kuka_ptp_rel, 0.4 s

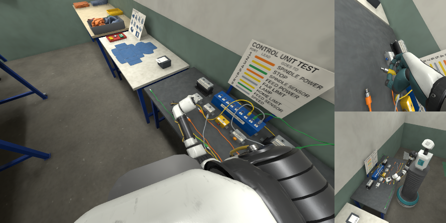R joints 7 3 92 -34 -66 33, 477 -347 86, 1 -28 -96, 84 -52 16, 3, tips 18 34 106, 22 59 107, 6 45 62, -10 44 56, -22 42 51. Torso joints 438. Base. Head -18 55. Camera 60 -26 730, 54 -18 -82, -32 -95 0

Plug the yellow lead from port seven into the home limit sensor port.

PTP_REL {A1 0.52, A2 -1.49, A3 -2.74, A4 -9.88, A5 2.59, A6 -9.52}
GRIP(0.0)
